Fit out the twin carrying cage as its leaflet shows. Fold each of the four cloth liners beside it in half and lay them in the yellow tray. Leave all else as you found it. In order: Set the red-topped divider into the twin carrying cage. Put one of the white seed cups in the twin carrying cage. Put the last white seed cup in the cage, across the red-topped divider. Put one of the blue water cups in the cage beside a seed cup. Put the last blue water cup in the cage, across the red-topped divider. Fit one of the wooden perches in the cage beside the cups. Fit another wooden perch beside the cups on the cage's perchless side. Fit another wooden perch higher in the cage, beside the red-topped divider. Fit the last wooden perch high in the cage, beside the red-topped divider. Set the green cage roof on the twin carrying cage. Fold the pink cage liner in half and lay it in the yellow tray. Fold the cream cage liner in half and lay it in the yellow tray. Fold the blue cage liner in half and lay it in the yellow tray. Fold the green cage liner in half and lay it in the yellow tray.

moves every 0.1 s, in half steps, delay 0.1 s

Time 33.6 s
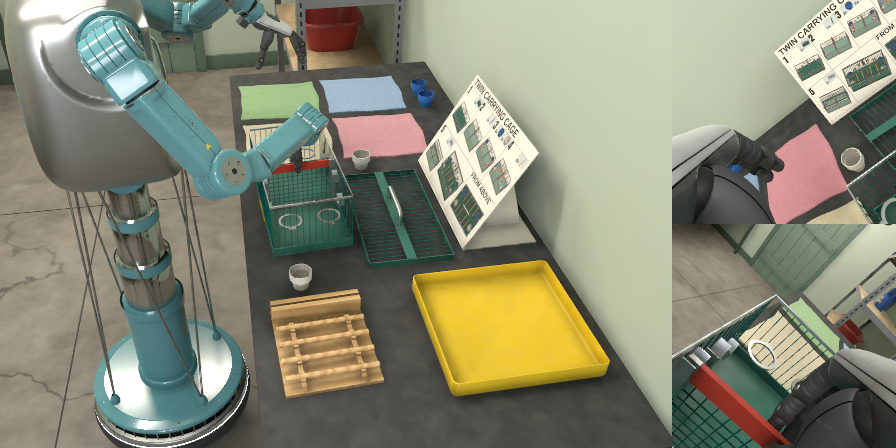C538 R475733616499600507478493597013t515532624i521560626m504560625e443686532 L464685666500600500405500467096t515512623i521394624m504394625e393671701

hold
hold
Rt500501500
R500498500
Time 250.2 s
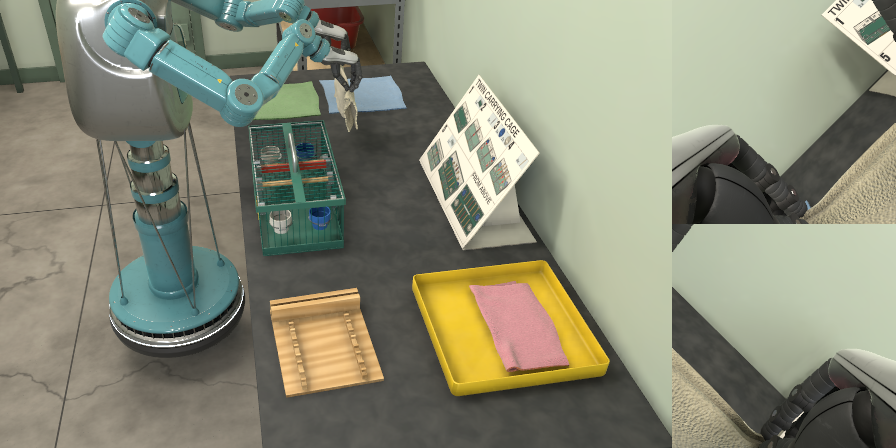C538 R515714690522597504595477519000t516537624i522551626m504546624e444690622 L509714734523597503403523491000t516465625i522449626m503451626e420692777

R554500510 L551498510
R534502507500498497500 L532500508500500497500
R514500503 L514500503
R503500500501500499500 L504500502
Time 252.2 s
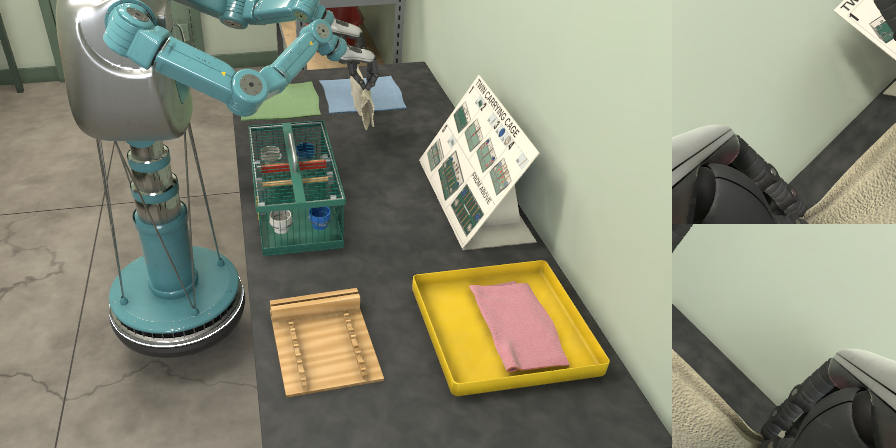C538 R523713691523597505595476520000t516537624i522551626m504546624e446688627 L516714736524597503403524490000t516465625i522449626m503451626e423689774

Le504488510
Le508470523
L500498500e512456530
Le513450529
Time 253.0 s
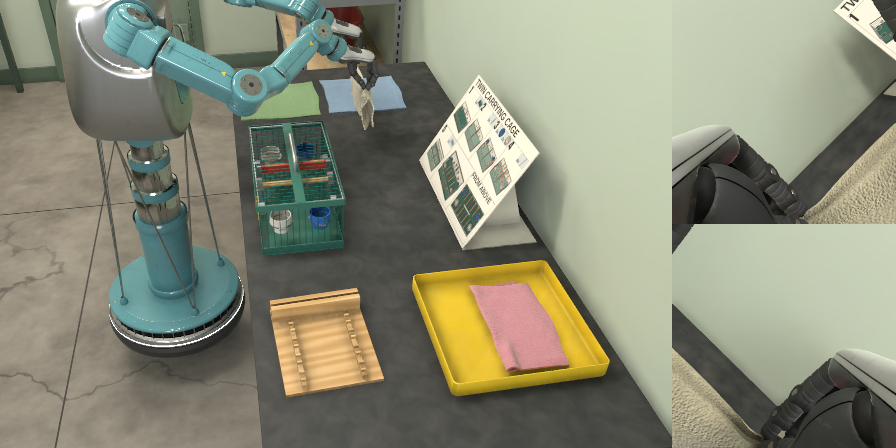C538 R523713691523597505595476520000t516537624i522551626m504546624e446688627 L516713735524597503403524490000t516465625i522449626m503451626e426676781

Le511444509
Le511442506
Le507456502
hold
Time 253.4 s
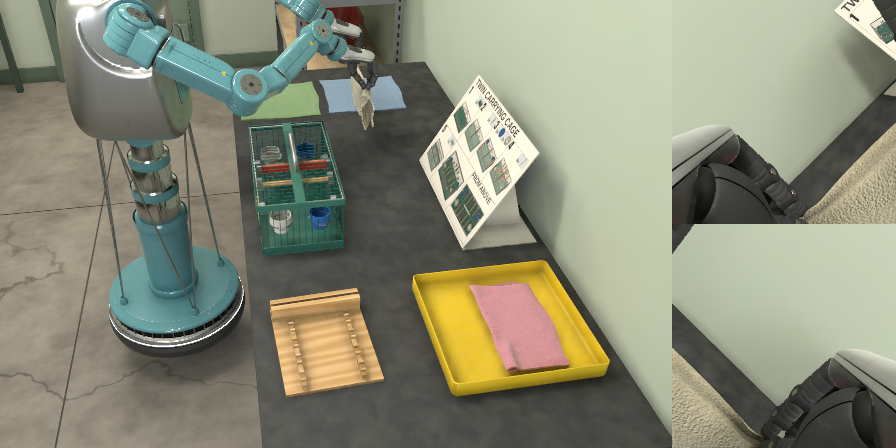C538 R523713691523597505595476520000t516537624i522551626m504546624e446688627 L516714736524597503403524490000t516465625i522449626m503451626e429662783

hold
hold
hold
hold
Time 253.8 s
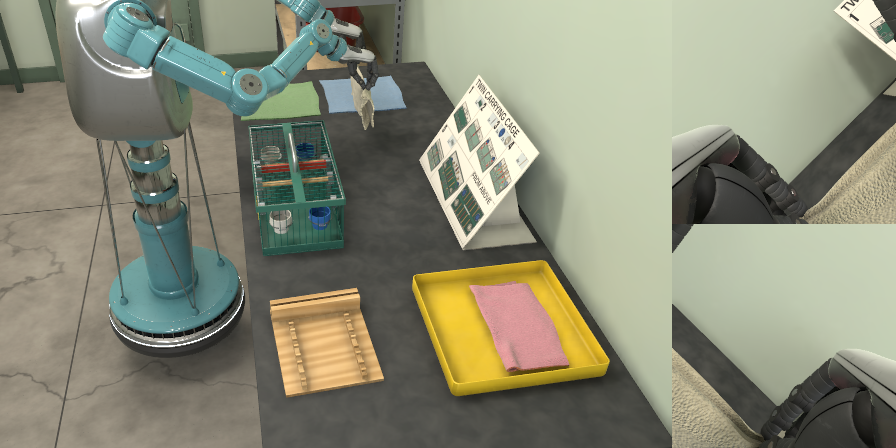C538 R523713691523597505595476520000t516537624i522551626m504546624e446688627 L516713736524597503403524490000t516465625i522449626m503451626e429661783

L500500500
hold
hold
B500497500
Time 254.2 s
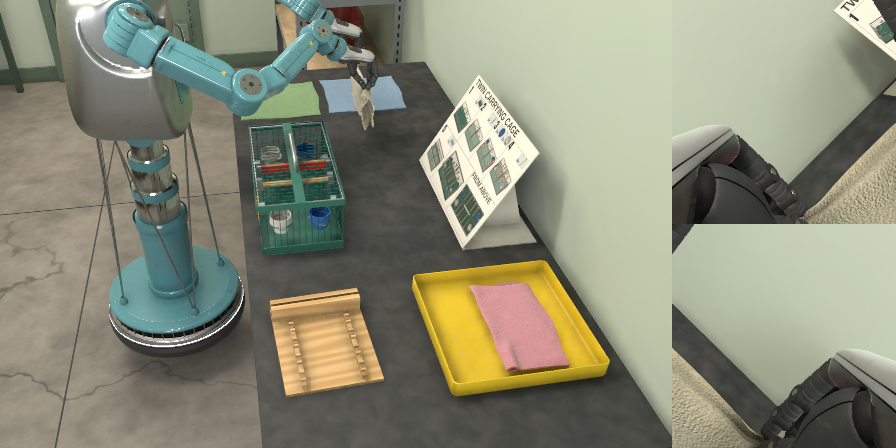C538 R523713691523597505595476520000t516537624i522551626m504546624e446688627 L516713736524597503403524490000t516465625i522449626m503451626e429661783

B501492500
R500500497 B501487500
B501481500
B502476500
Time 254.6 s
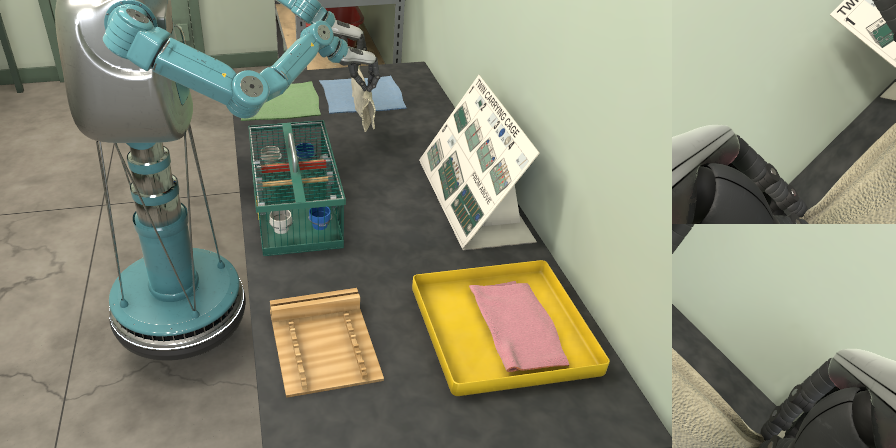C538 R524713686523597505595476520000t516537624i522551626m504546624e447688621 L518714731524597502403524490000t516465625i522449626m503451626e430661778

B502471500
B503466500
B503462500
B503457500
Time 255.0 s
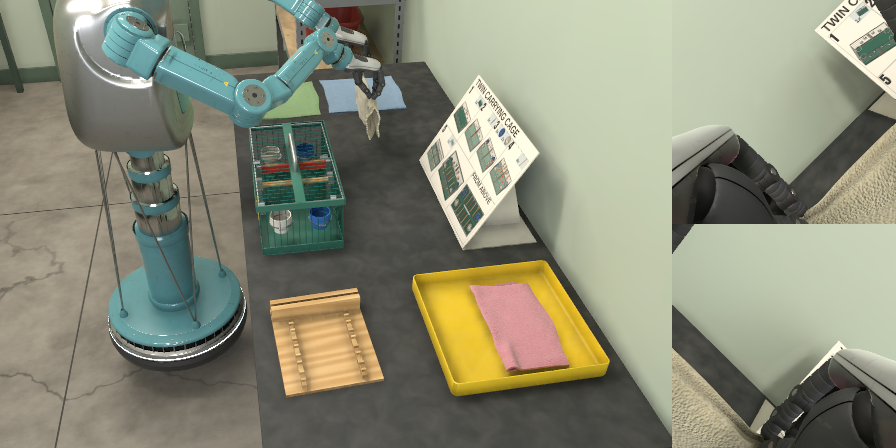C538 R527713675524597505595476520000t516537624i522551626m504546624e449688612 L520713719524597502403524490000t516465625i522449626m503451626e433661768

B503453500
B504449501
B504445501
B505441500
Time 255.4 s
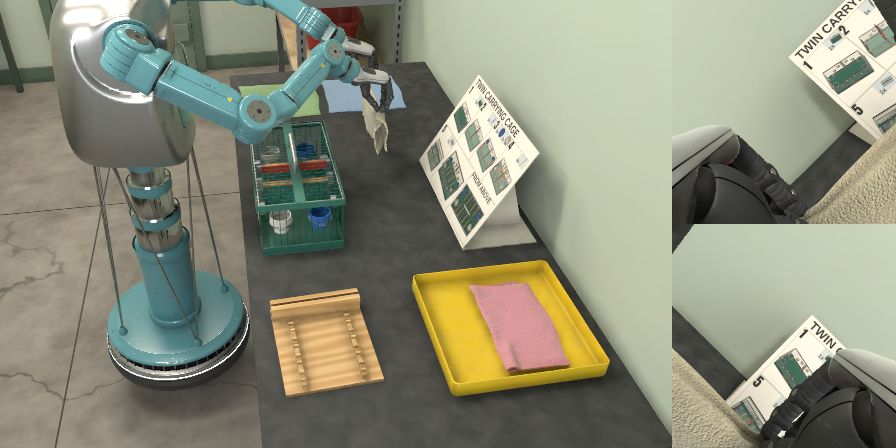C538 R532713654523597505595476520000t516537624i522551626m504546624e453688592 L525713698524597503403524490000t516465625i522449626m503451626e437661749

B505438500
B505435500
B505433500
B505431500
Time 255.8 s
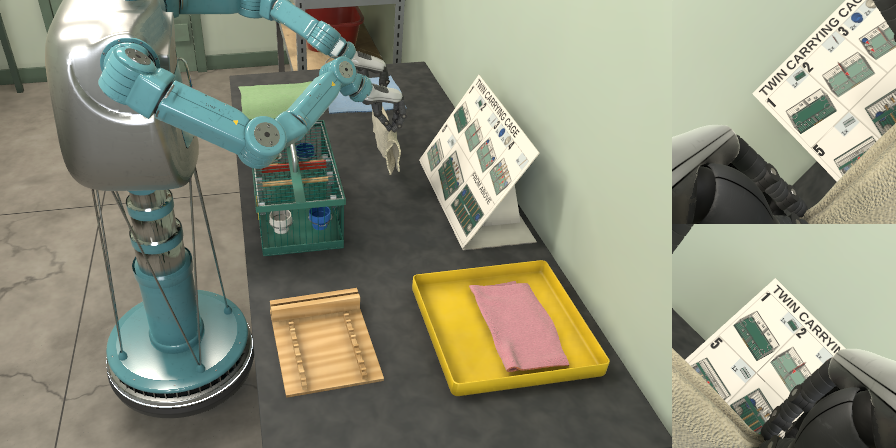C538 R539713623523597505595476520000t516537624i522551626m504546624e461688558 L532713668524597503403524490000t516465625i522449626m503451626e445661715

B505429500
B505428501
B506427501
B506426500
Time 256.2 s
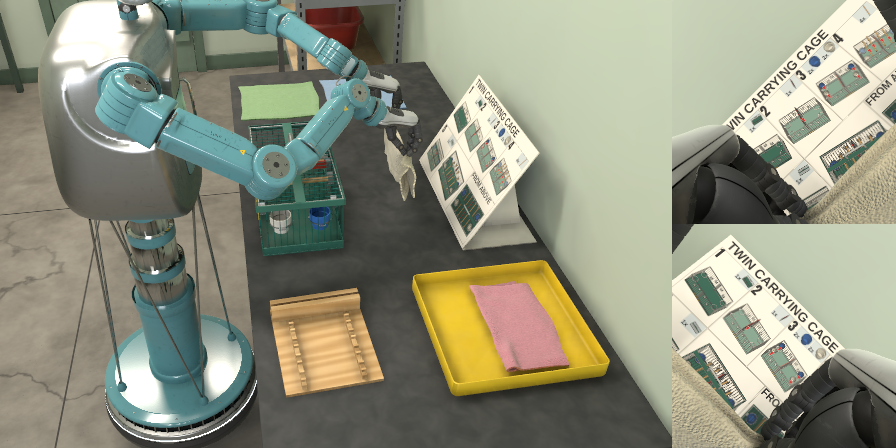C538 R546713593523597505595476520000t516537624i522551626m504546624e468688528 L539713637524597503403524490000t516465625i522449626m503451626e451661684

B505426500
B505426500
B505427500
B506428500
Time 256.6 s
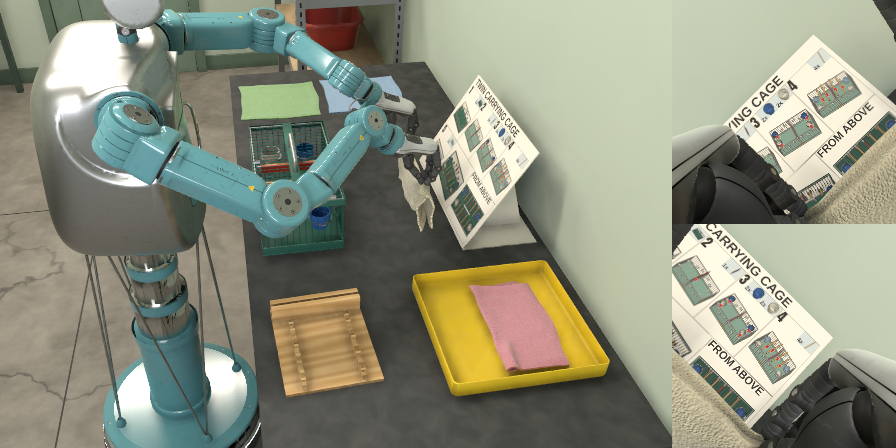C538 R553713561523597505595476520000t516537624i522551626m504546624e475688496 L546713605524597503403524490000t516465625i522449626m503451626e459661653

B506429501
B505431501
B505433500
B505436500
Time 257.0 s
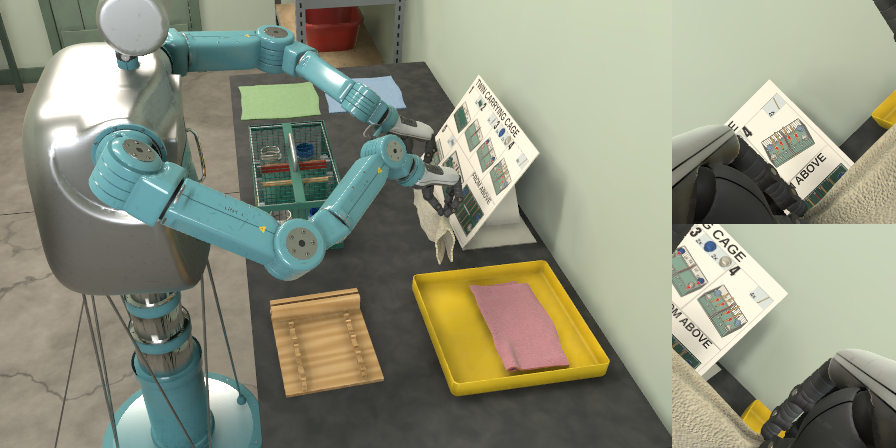C538 R559714535523597505595476520000t516537624i522551626m504546624e481688474 L552714580524597503403524490000t516465625i522449626m503451626e464661630

B505439500
B504442500
B504445500
B504449500
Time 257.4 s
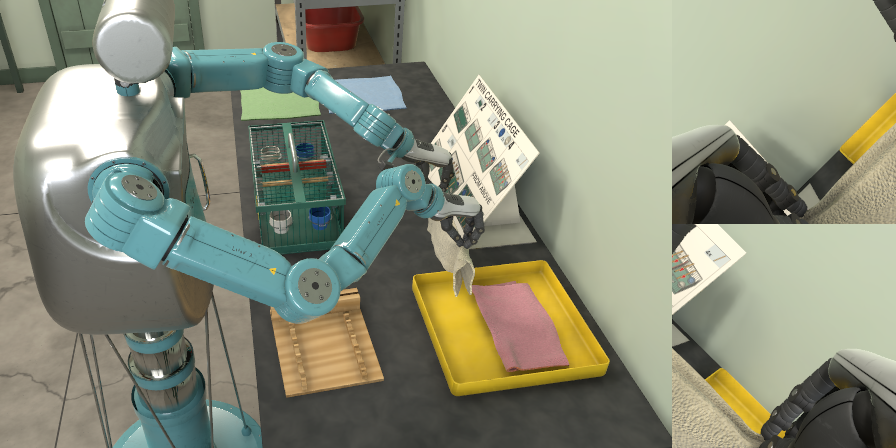C538 R566713507523597505595476520000t516537624i522551626m504546624e488688442 L558713551524597503403524490000t516465625i522449626m503451626e471661598

B503453500
B503457500
B503462500
B503467500
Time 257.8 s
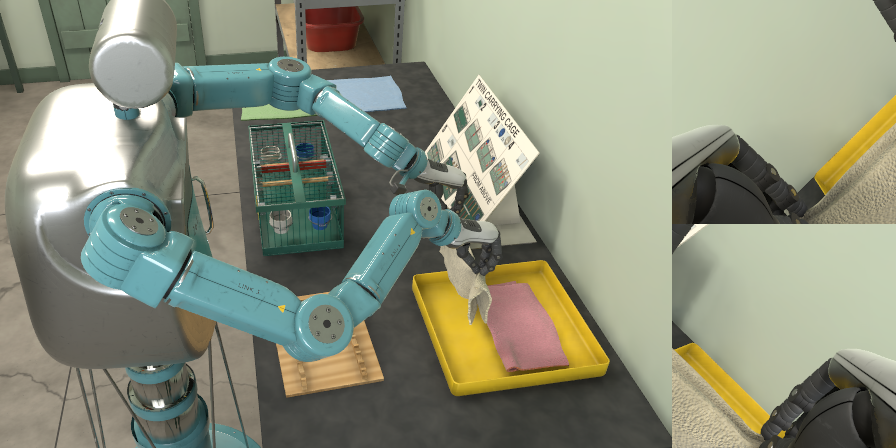C538 R570713488523597505595476520000t516537624i522551626m504546624e492688423 L563713532524597503403524490000t516465625i522449626m503451626e475661579

B502472501
B502477501
B501483500
B501488500
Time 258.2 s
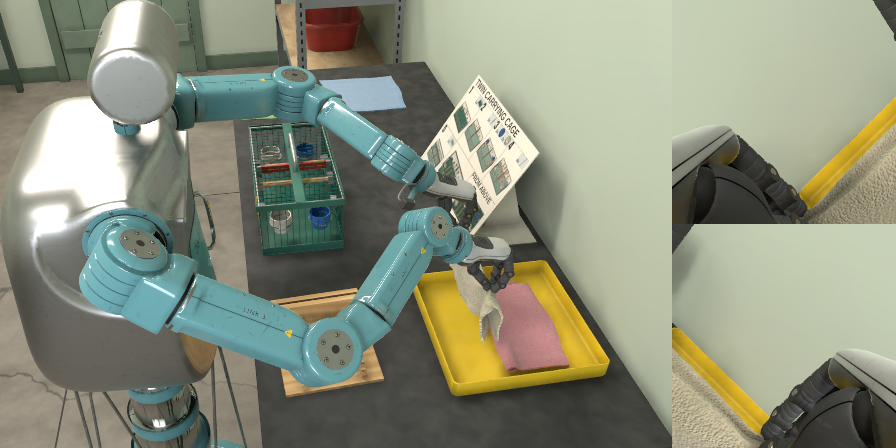C538 R572713478523597505595476520000t516537624i522551626m504546624e495688413 L565713522524597503403524490000t516465625i522449626m503451626e478661569

B500493500
hold
hold
hold
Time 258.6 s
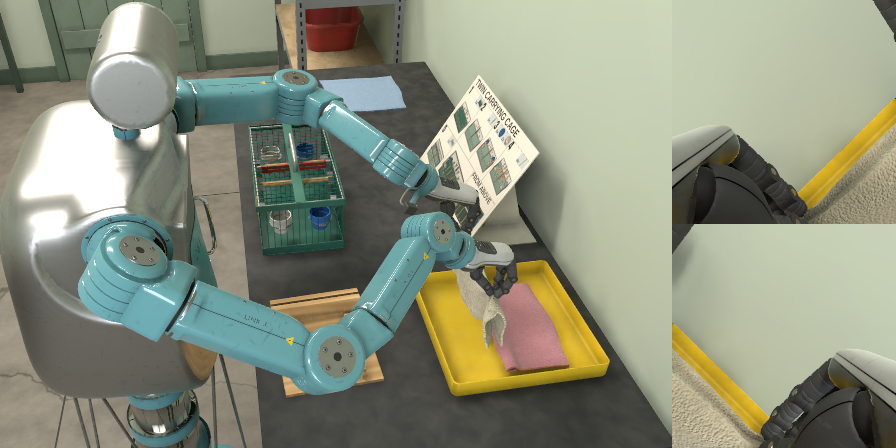C538 R572713477523597505595476520000t516537624i522551626m504546624e495688411 L565713521524597503403524490000t516465625i522449626m503451626e478661568

hold
hold
hold
hold
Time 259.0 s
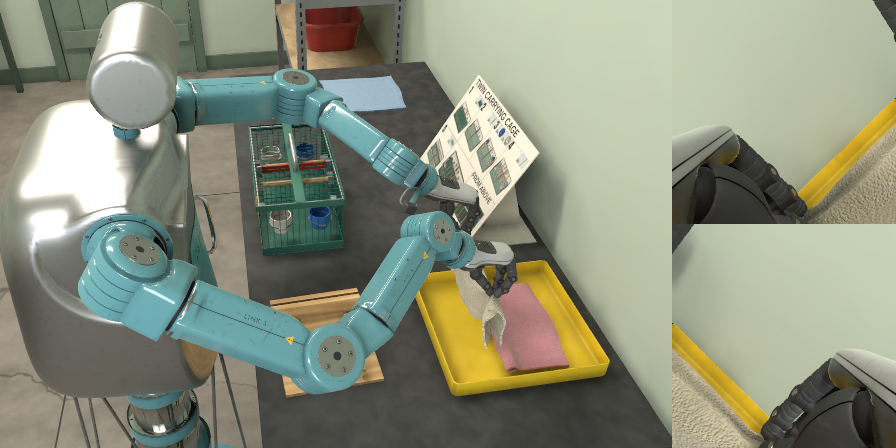C538 R572713477523597505595476520000t516537624i522551626m504546624e495688411 L565713521524597503403524490000t516465625i522449626m503451626e478661568

hold
hold
hold
hold
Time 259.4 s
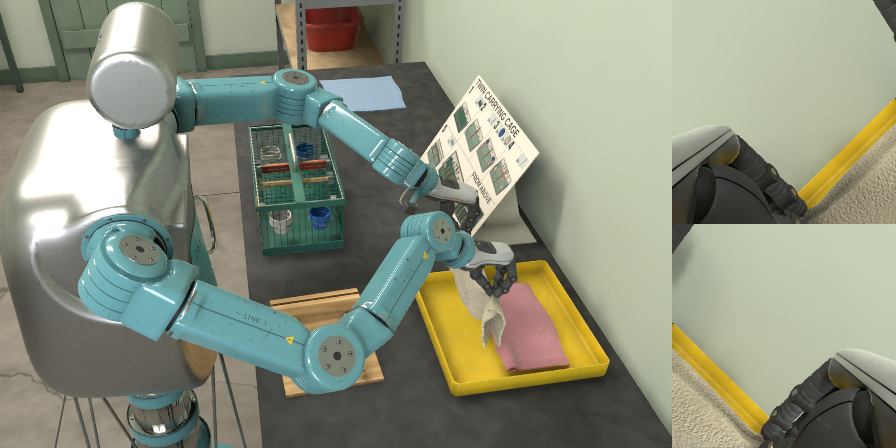C538 R572713477523597505595476520000t516537624i522551626m504546624e495688411 L565713521524597503403524490000t516465625i522449626m503451626e478661568

hold
hold
hold
hold
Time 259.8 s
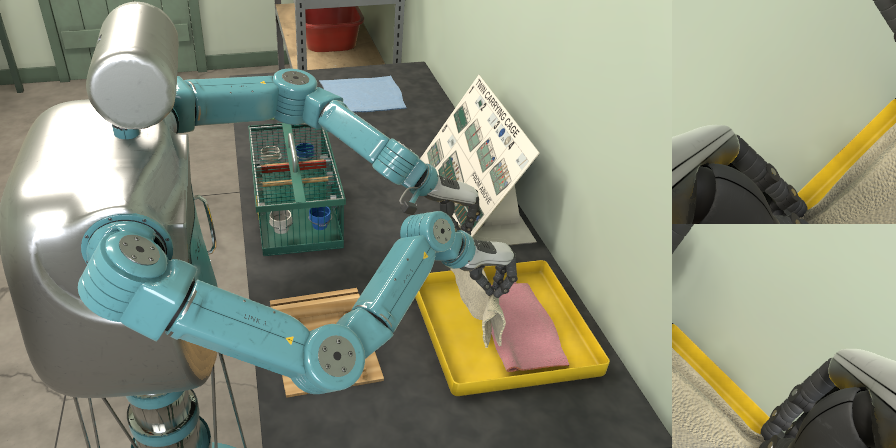C538 R572713477523597505595476520000t516537624i522551626m504546624e495688411 L565713521524597503403524490000t516465625i522449626m503451626e478661568

hold
hold
hold
hold
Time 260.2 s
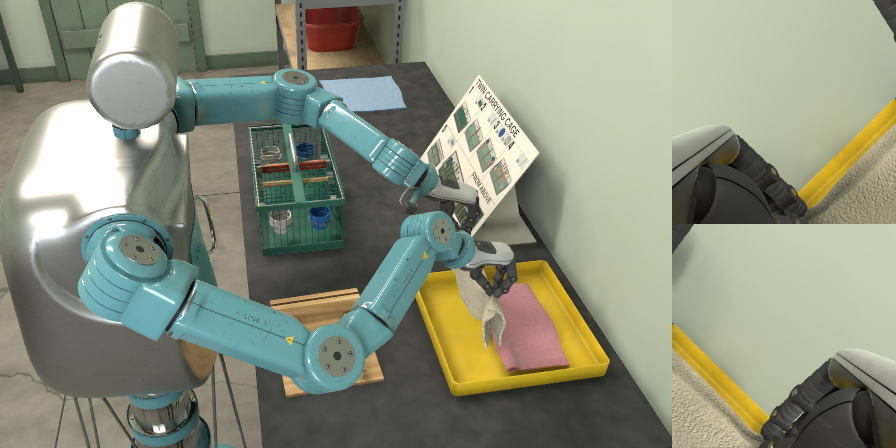C538 R572713477523597505595476520000t516537624i522551626m504546624e495688411 L565713521524597503403524490000t516465625i522449626m503451626e478661568

hold
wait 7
R500498500 L500498500
Re504504499 Le501504501
Re507510499 L500498500e503508506
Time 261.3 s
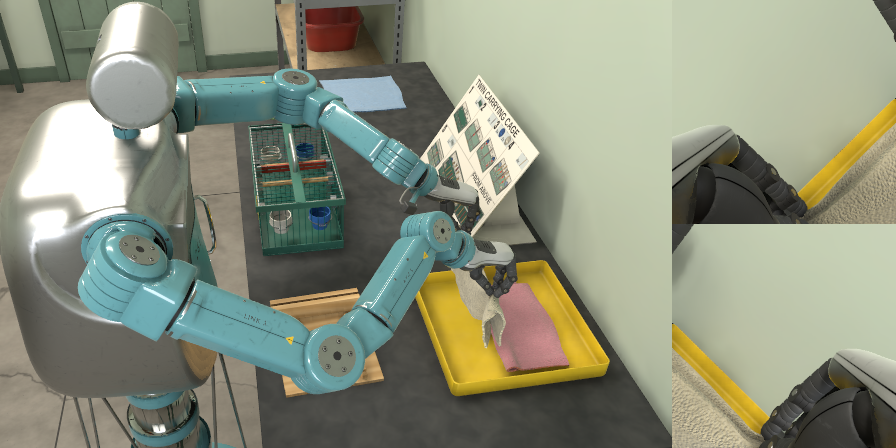C538 R572713477523597505595476520000t516537624i522551626m504546624e495688411 L565713521524597503403524490000t516465625i522449626m503451626e478662568

Re509516497 Le504512507
Re511520497 Le505512509
R500496500e513522499 L500496500e505516509
Re516526499 Le507518510
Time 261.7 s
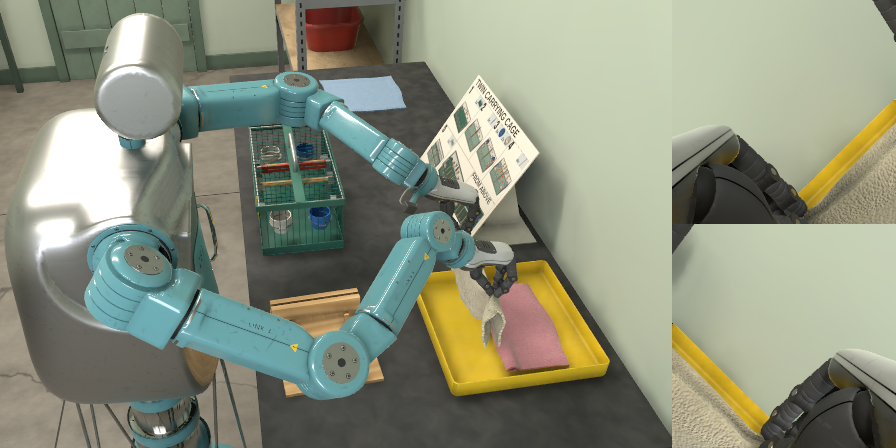C538 R572713477523597505595476520000t516537624i522551626m504546624e498692411 L565713521524597503403524490000t516465625i522449626m503451626e479665570

Re518526499 Le507520510
Re518528499 Le508522512
Re518528499 Le510522510
Re520528501 Le510522510
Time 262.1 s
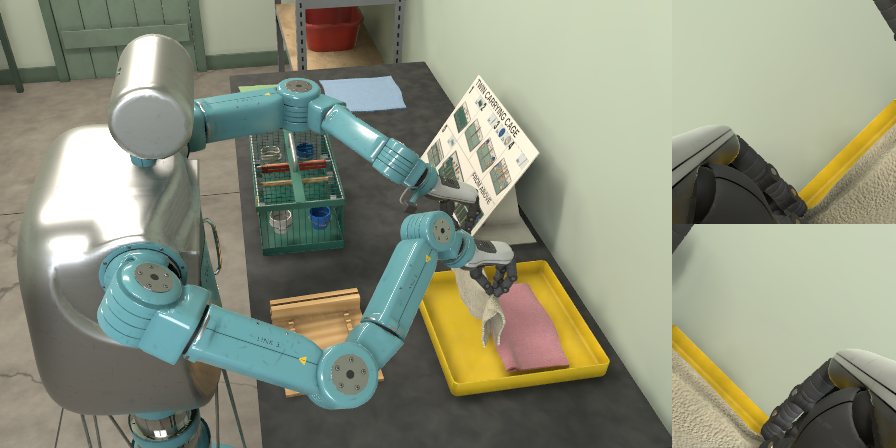C538 R572713477524597505595476520000t516537624i522551626m504546624e501698411 L565713521524597503403524490000t516465625i522449626m503451626e481669572

Re520528501 Le510524510
R500500500e518526502 L500500500e508522509
Re517524503 Le508520506
R500500500e517522503 Le508518506
